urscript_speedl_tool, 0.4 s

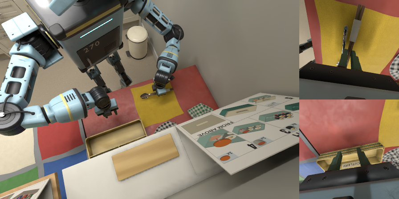R -188 828 195, 6 99 -16, 93 0 36, 46. L 93 912 368, -1 100 -2, 29 -1 -96, 12. Base. Camera 964, 4 94 33, 100 -4 0

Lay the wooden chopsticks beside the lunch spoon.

speedl(in_tool([0.000, 0.000, 0.000, 0.00, 0.00, 0.00]), a=5) # right
rq_move(149) # right
speedl(in_tool([-0.058, -0.012, 0.031, 0.02, 0.01, 0.00]), a=5) # left
rq_move(237) # left
set_base([0.000, 0.000, 0.000])
